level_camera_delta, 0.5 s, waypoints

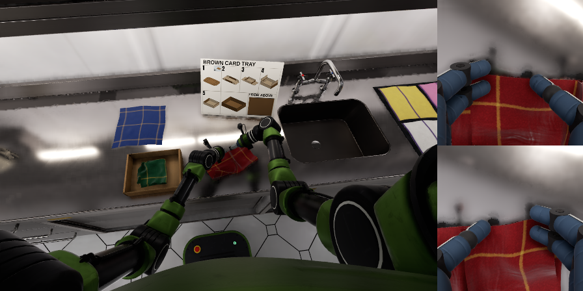R 96 903 498, -29 92 26, 84 11 53, 40, tips 0 -29 145, 12 28 147, -12 28 146. L -23 903 426, -7 95 32, 86 -10 50, 40, tips 0 29 145, 12 -28 146, -12 -28 146. Base. Camera 928, 0 88 48, 100 0 0

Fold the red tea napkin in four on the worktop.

R499503501500500500501t500500500i500499500m500502502 L500503502500500500501t500500500i500500500m500499501 B500500500
